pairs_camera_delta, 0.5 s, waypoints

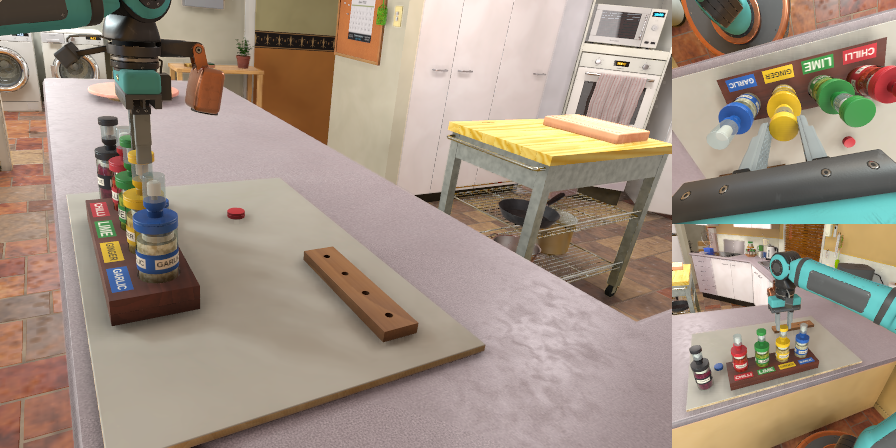R -291 -109 738, -9 91 39, -48 -39 79, 35. Camera 432, 9 -91 -40

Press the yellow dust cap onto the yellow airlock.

position x=+0 y=-4 z=-2 rotation rx=+0.1 ry=+0.0 rz=+0.0 grip=-35
